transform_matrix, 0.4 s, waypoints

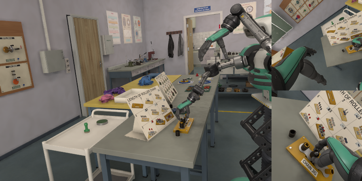R 531 -24 59, 0 2 -100, 100 1 0, 21, tips 16 29 124, 24 65 125, 7 64 125, -10 43 56, -22 42 51. L 387 279 487, 0 0 -100, -100 0 0, 96, tips 15 12 123, 21 -106 124, 4 -106 125, -13 -107 122, -28 -104 102. Base. Camera 582 1341 584, 18 -96 -22, -98 -17 -9
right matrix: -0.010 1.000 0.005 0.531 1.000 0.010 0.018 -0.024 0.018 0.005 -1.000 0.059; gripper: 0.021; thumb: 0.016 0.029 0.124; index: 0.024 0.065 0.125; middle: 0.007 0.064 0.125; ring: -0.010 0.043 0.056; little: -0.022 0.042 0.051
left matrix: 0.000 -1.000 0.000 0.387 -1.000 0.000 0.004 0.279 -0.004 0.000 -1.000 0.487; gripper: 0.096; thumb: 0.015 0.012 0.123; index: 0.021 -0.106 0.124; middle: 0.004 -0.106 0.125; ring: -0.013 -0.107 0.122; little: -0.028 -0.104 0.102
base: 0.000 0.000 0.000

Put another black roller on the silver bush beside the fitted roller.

right matrix: -0.009 1.000 0.006 0.531 1.000 0.009 0.018 -0.023 0.018 0.006 -1.000 0.047; gripper: 0.006; thumb: 0.017 0.040 0.121; index: 0.022 0.057 0.123; middle: 0.007 0.060 0.124; little: -0.021 0.042 0.051
left matrix: 0.000 -1.000 -0.001 0.386 -1.000 0.000 0.000 0.279 0.000 0.001 -1.000 0.487
base: 0.000 0.000 -0.001
